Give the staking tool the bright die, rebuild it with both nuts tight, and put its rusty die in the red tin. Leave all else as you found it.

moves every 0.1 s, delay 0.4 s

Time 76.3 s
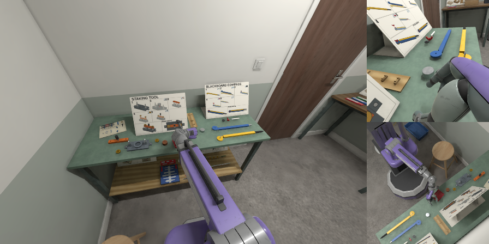C541 R518670420487571569598500519027t514516622i515580623m506536586r491531578l482532570e507635354 E490541

R513499505
R505499502501501500500
hold
hold
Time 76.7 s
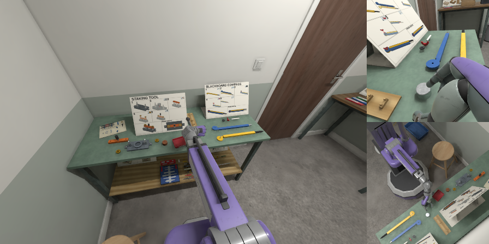C541 R532671425489571569599501515027t514516622i515580623m506536586r491531578l482532570e516635359 E490541

hold
R505502504
R509506508
R513510512
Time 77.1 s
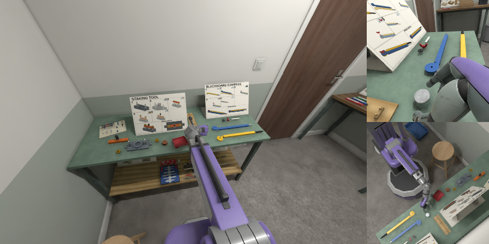C541 R534671426490571570599500514027t514516622i515580623m506536586r491531578l482532570e517635360 E490541

R514512513
R512514511
R507514506
R503514502
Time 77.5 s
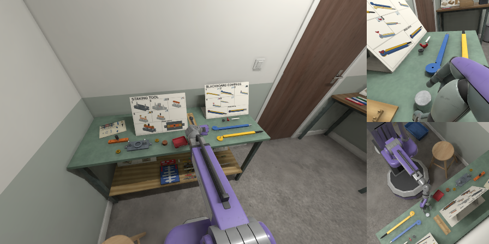C541 R536673428490571570599500514027t514516622i515580623m506536586r491531578l482532570e518636362 E490541

R501512500
R501506499
hold
hold
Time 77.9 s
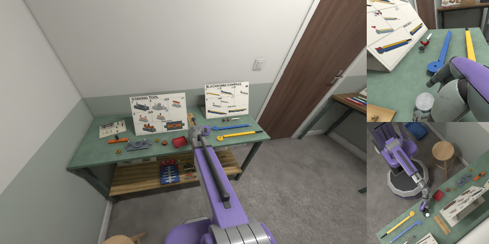C541 R540679432490571570599500514027t514516622i515580623m506536586r491531578l482532570e521642366 E490541

hold
Ri500498500
Rt500504500i500495500
hold
Ri500495500
Ri500495500
Ri500495500
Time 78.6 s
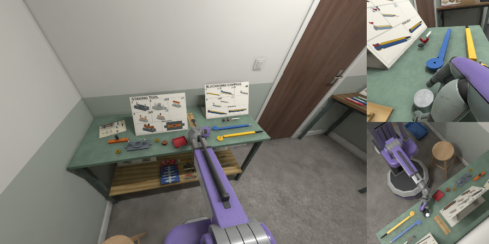C541 R540681432490571570599500514027t514516622i515579623m506536586r491531578l482532570e522644366 E490541

Rt500503500i500495500
Rt500504500i500499500
R500500500t500505500
Rt501504499i501492499
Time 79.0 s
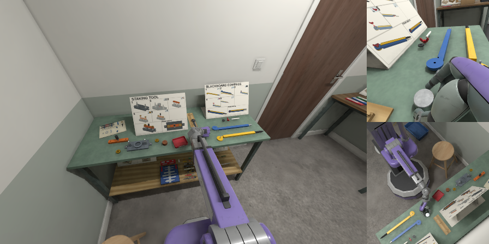C541 R540681432490571570599500514020t515519622i515573623m506536586r491531578l482532570e522644366 E490541

Rt501510498i502484498m500499497r500499496l501499498
Rt502516495i503478495m500498496l501499496
R501498499t502518495m500498496r500499496l502499496
R501491499t502520494i503479495m500498496r500499496l502500496
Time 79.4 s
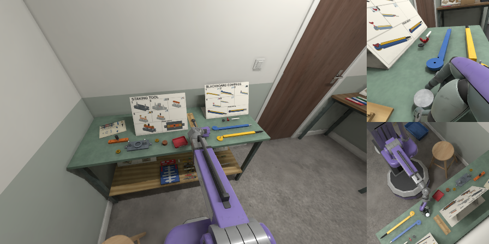C541 R540681432490571570599500514017t515522622i515571623m506536586r491531578l482532570e521644366 E490541

R500482499t502521494m500498496r500499496l501500496
R498470499m500499496r500499496l501499496
R494462498500500500500t502520495m500499496r500499496l500499496
R486461495m501499496r500499496l500500496
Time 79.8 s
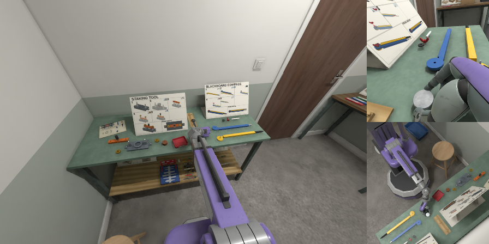C541 R540680432490571570599500514015t515521622i515568623m506534582r491530574l483531565e522643366 E490541

R477466492499499500500m501499496r500499496
R464477488498498500500m500499496r500500496l500500498
R456488485498498499500m500499496r500500496
R448495483498498499500
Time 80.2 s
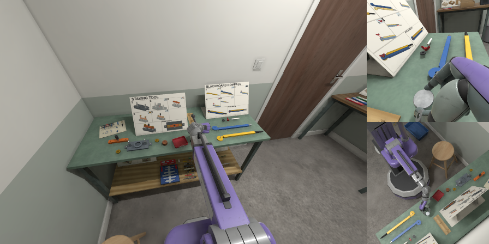C541 R537667431490571570599500514014t514521622i516568623m507533577r491529570l483530559e519632365 E490541

R446498483498497500500t503520495m500500497r500500497
R443499482498497500500
R444500482498497500500
R443500482498497500500
